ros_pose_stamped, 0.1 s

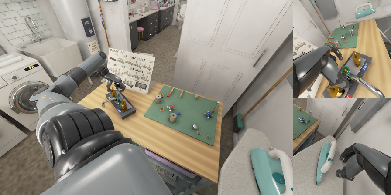R 526 -238 1109, 0 0 -100, 98 18 0, 34, tips 17 21 123, 26 72 125, 6 72 125, -15 72 121. L 281 655 1016, -13 -20 -97, -88 48 2, 28, tips 17 -16 107, 27 -77 109, 6 -44 74, -13 -41 67. Base. Head 54 45. Camera 98 65 1547, 42 57 -71, 81 -59 0
right_pose: {position: {x: 0.5263, y: -0.2380, z: 1.1088}, orientation: {x: 0.640, y: 0.768, z: -0.001, w: 0.001}}
right_gripper: {position: 0.0341}
right_thumb: {thumb_x: 0.0166, thumb_y: 0.0215, thumb_z: 0.1234}
right_index: {index_x: 0.0258, index_y: 0.0721, index_z: 0.1248}
right_middle: {middle_x: 0.0056, middle_y: 0.0720, middle_z: 0.1245}
right_ring: {ring_x: -0.0149, ring_y: 0.0724, ring_z: 0.1210}
left_pose: {position: {x: 0.2810, y: 0.6548, z: 1.0163}, orientation: {x: 0.507, y: -0.854, z: 0.053, w: 0.110}}
left_gripper: {position: 0.0276}
left_thumb: {thumb_x: 0.0171, thumb_y: -0.0161, thumb_z: 0.1075}
left_index: {index_x: 0.0267, index_y: -0.0765, index_z: 0.1090}
left_middle: {middle_x: 0.0056, middle_y: -0.0439, middle_z: 0.0745}
left_ring: {ring_x: -0.0131, ring_y: -0.0406, ring_z: 0.0669}
base: {forward: 0.0000, left: 0.0000, turn_left: 0.000}
head: {pan: 0.938, tilt: 0.787}

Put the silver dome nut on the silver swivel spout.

right_pose: {position: {x: 0.5266, y: -0.2377, z: 1.1087}, orientation: {x: 0.640, y: 0.768, z: -0.001, w: 0.001}}
right_gripper: {position: 0.0345}
right_thumb: {thumb_x: 0.0167, thumb_y: 0.0212, thumb_z: 0.1237}
right_index: {index_x: 0.0259, index_y: 0.0725, index_z: 0.1248}
right_middle: {middle_x: 0.0056, middle_y: 0.0722, middle_z: 0.1241}
right_ring: {ring_x: -0.0150, ring_y: 0.0725, ring_z: 0.1210}
left_pose: {position: {x: 0.2816, y: 0.6552, z: 1.0180}, orientation: {x: 0.506, y: -0.853, z: 0.054, w: 0.110}}
left_gripper: {position: 0.0280}
left_thumb: {thumb_x: 0.0171, thumb_y: -0.0160, thumb_z: 0.1075}
left_index: {index_x: 0.0270, index_y: -0.0771, index_z: 0.1090}
left_middle: {middle_x: 0.0056, middle_y: -0.0440, middle_z: 0.0742}
left_ring: {ring_x: -0.0132, ring_y: -0.0407, ring_z: 0.0664}
head: {pan: 0.940, tilt: 0.787}
